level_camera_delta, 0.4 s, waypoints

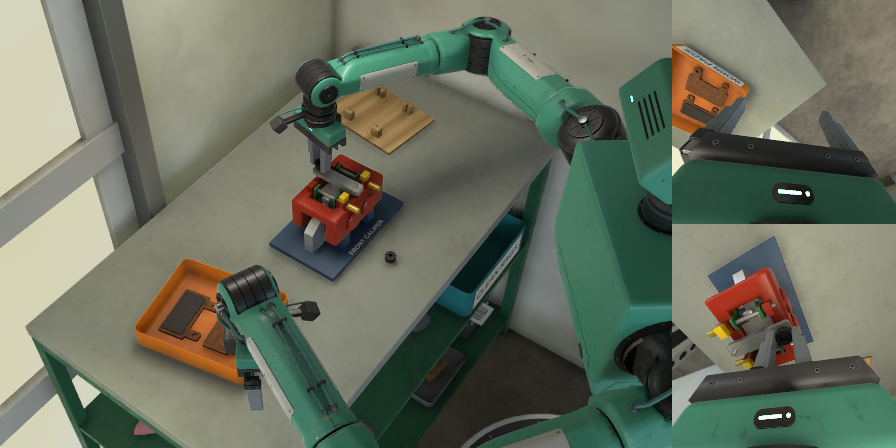R -33 1245 1287, 0 100 0, -65 0 76, 23. L -128 1213 761, 0 100 0, 3 0 -100, 110. Base. Camera 1415, 0 74 67, 100 0 0

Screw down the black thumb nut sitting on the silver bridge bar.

R500499500500500500510 L500500500500500500500 B500500500
